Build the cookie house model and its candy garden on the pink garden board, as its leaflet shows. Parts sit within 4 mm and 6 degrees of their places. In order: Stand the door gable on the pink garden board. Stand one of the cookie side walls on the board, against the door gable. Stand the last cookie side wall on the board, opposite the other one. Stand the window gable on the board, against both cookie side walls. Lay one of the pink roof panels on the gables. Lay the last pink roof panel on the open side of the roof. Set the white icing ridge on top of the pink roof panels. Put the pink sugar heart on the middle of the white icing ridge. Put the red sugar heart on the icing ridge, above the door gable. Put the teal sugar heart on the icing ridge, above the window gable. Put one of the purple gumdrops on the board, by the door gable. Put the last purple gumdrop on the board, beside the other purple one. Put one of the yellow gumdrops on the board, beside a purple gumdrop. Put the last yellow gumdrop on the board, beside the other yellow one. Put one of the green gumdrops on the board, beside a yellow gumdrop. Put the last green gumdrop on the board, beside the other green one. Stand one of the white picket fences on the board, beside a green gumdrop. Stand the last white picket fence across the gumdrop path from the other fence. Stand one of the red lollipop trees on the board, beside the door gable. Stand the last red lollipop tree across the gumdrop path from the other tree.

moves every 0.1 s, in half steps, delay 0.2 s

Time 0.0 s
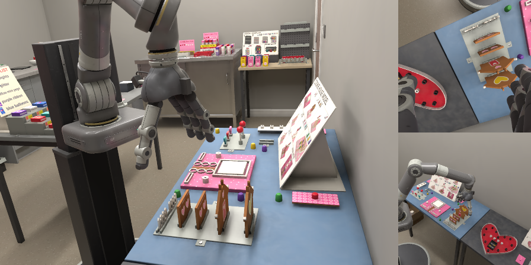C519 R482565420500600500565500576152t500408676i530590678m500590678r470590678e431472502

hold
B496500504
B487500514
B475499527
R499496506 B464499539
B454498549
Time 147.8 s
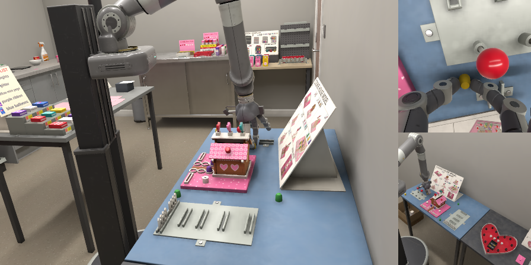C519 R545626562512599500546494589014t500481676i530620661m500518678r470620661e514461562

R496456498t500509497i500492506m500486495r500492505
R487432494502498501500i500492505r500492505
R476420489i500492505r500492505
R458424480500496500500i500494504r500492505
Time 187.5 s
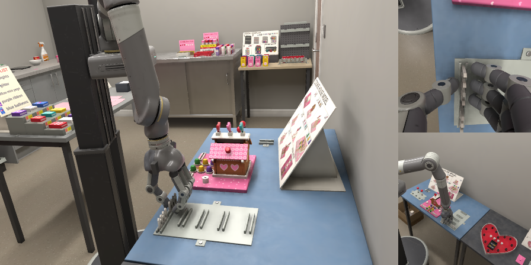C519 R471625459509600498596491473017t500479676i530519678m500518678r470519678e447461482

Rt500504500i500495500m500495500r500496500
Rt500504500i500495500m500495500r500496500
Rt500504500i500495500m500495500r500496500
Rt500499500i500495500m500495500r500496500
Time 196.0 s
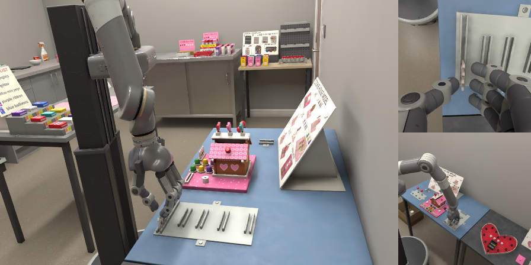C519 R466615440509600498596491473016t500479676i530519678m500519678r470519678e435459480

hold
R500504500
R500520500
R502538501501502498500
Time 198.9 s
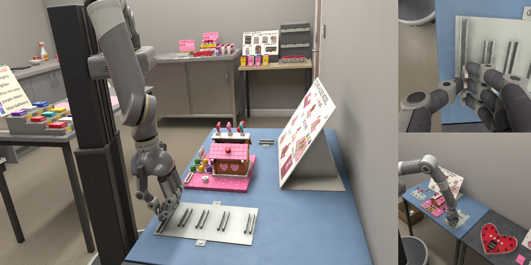C519 R468618447510600498596490473000t500486675i530510678m500509678r470508678e438458481

R525494598
R528496597501498503500
R528498597
R528500599
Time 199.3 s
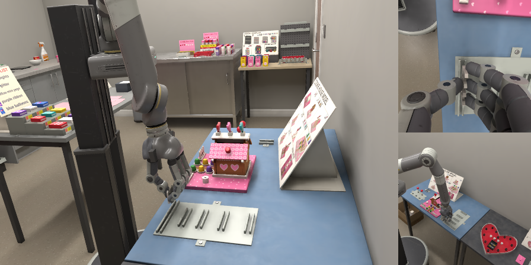C519 R473616468509600498596491473000t500487675i530510678m500509678r470508678e450452488

R525500598
R521502592
R520506580
R515510558
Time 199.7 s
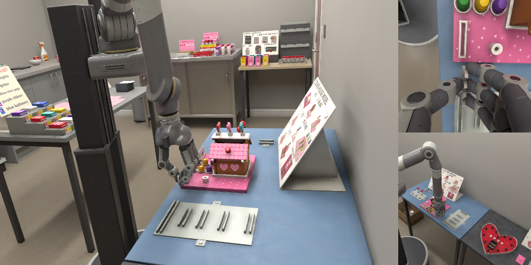C519 R478616487509600498596491473000t500487675i530510678m500509678r470508678e465449496

R509512537
R505508518
hold
R499500502
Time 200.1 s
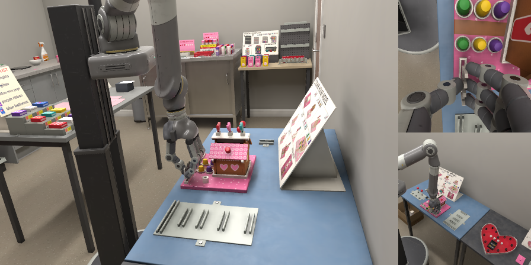C519 R481618499508600498596491473000t500487675i530510678m500509678r470508678e473451499

hold
R500500500500498500500
R500502500499496497500
R500504500500494496500
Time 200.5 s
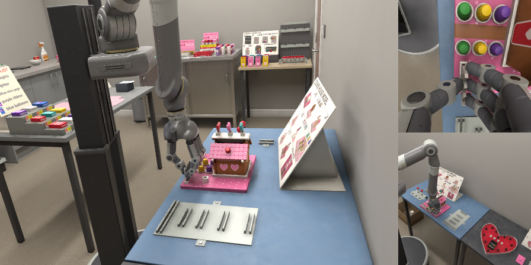C519 R481618499508600498596491474000t500487675i530510678m500509678r470508678e473451499

R500506500500494496500
R501508498
R500512500500500500500
R499512502
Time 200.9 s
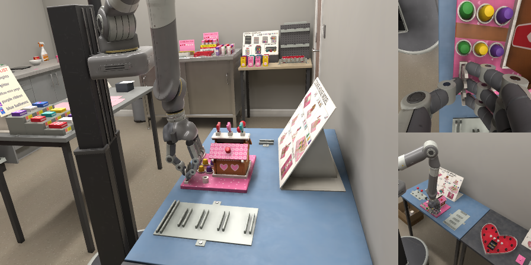C519 R481620499511599498597489477000t500487675i530510678m500509678r470508678e471452497

R500510500
R500508500
R500506500
hold
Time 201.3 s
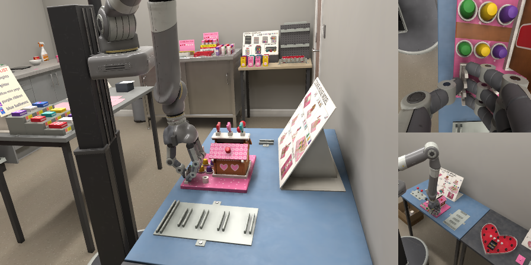C519 R481622499511599498597489477000t500487675i530510678m500509678r470508678e472455496

Rm500493497r500494498
hold
Rt500507497i500497499m500496498r500496498
Rt500502500i500499500m500499500r500499500
Rt500499500i500501500m500501500r500501500
Rt500497500i500503500m500502500r500502500
Rt500496500i500504500m500504500r500504500
Rt500494500i500505500m500507500r500507500
Rt500493500i500506500m500508500r500509500
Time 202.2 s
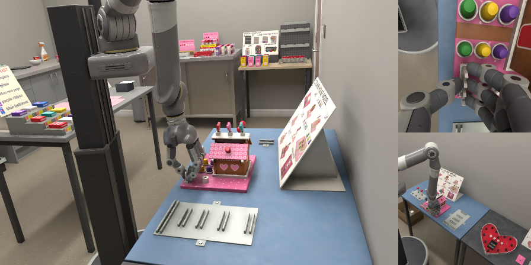C519 R481622499511599498597489477003t500484676i530512678m500511678r470510678e472455496

Rt500496500
Rt500499500
Rr500501500
hold
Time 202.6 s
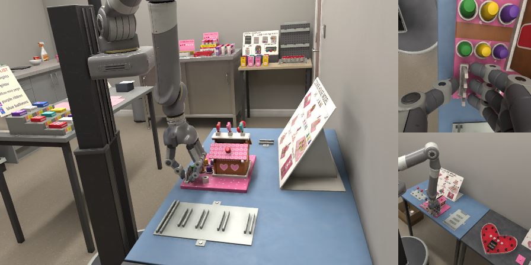C519 R481623499511599498597489477017t500479676i530519678m500519678r470519678e472455496

hold
R500480500
R500458500
R498442499
R497434501
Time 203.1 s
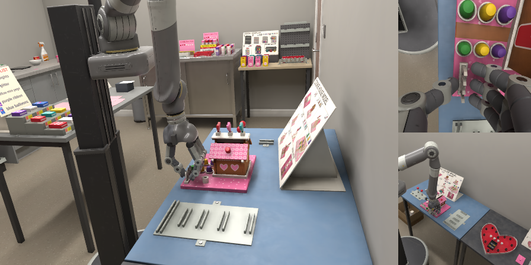C519 R481616499511599498597489477017t500479676i530519678m500519678r470519678e471451498

R500428500
R501430498
R500446500
R500464500
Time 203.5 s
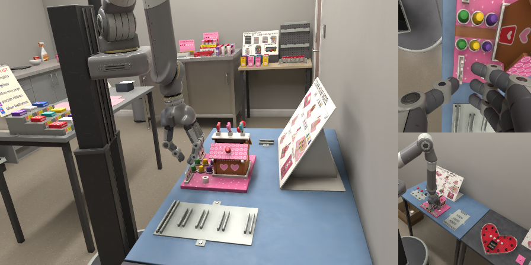C519 R481603499511599497597489477017t500479676i530519678m500519678r470519678e463436506

R502482501
hold
R500500500
hold
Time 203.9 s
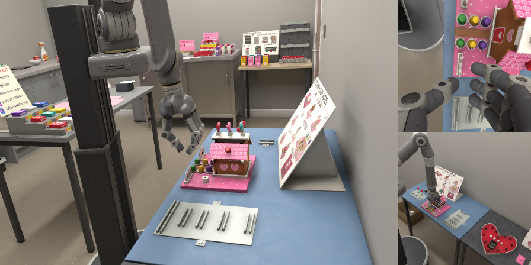C519 R481598499511599498597489477017t500479676i530519678m500519678r470519678e460431509

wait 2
Rt500496502i500506502m500504501r500505502
Rt500481506i500522505m500520505r500532506
Rt500459507i500571499m500546506r500568500
Rt500441501i500583488m500559500r500590481
Rt500448496i500569481m500549495r500571475
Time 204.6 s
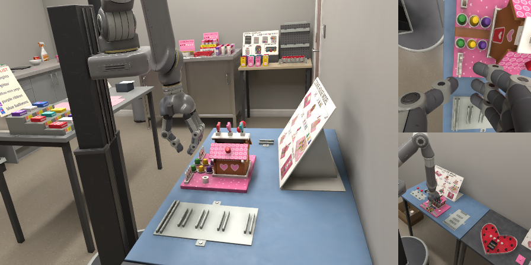C519 R481598499511599498597489477053t500463681i530546684m500539684r470550685e460431509

Rt500465493i500536483m500530493
Rt500481494i500516490r500515489
Rt500489496i500514489r500507494
Rt500495498
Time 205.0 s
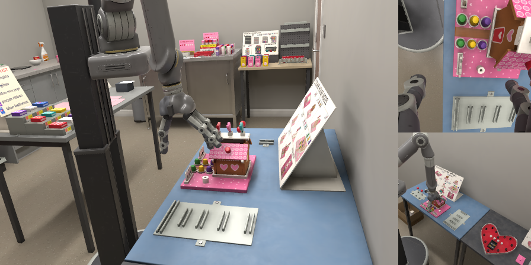C519 R481598499511599498597489477152t500413678i530614665m500589679r470620661e460431509

R502488501t500506499m500492500
R503468504t500511500m500488500
R510450516t500511500m500489500
R523438535500502500500t500509499m500490499
